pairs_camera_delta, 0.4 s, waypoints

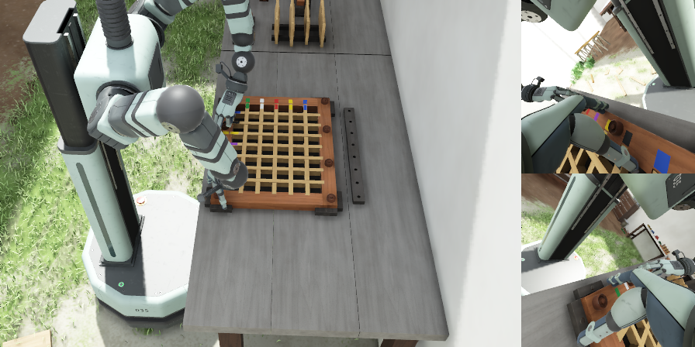R -117 52 1434, -1 65 76, -40 -70 59, 81, tips 12 -11 103, 20 87 105, 5 92 105, -8 34 56. L -107 -149 1606, -1 65 76, 46 -67 58, 81, tips 12 10 103, 20 -89 104, 6 -89 105, -9 -34 55. Base. Camera 1160, 1 -65 -76

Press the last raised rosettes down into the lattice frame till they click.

R: position x=+10 y=-18 z=-37 rotation rx=+0.0 ry=+3.9 rz=+4.6 thumb thumb_x=+0 thumb_y=+1 thumb_z=+0 index index_x=+0 index_y=+2 index_z=+0 middle middle_x=+0 middle_y=-1 middle_z=+0 ring ring_x=+0 ring_y=+0 ring_z=+0 | L: position x=+10 y=-41 z=-17 rotation rx=+0.3 ry=+0.1 rz=+0.1 grip=-1 thumb thumb_x=+0 thumb_y=+0 thumb_z=+1 index index_x=+0 index_y=+1 index_z=+1 middle middle_x=+0 middle_y=+0 middle_z=+0 ring ring_x=+0 ring_y=+0 ring_z=+0 | base forward=+1 left=+0 turn_left=+0.0
